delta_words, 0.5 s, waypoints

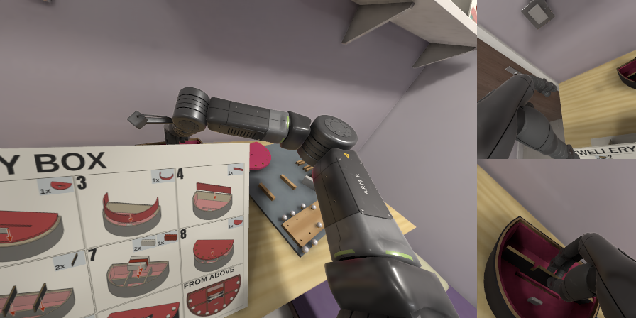R -146 324 422, -4 100 7, -52 -8 85, 0, tips 14 39 124, 23 54 125, 5 54 125, -10 43 56, -22 42 51. L -281 -18 137, 0 100 0, 60 0 -80, 96, tips 15 12 123, 23 -106 124, 6 -106 125, -10 -40 67, -21 -39 60. Base. Head -38 22. Camera 387, 12 59 80, 98 -20 0

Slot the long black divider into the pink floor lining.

R right 2 down 3 near 5 tipnear 1 tipleft 1t501518493i498490496m500491496r499500500l501499501 L right 0 tipaway 0t500500500i499500500m500500500r500500500l500500500 B500500500
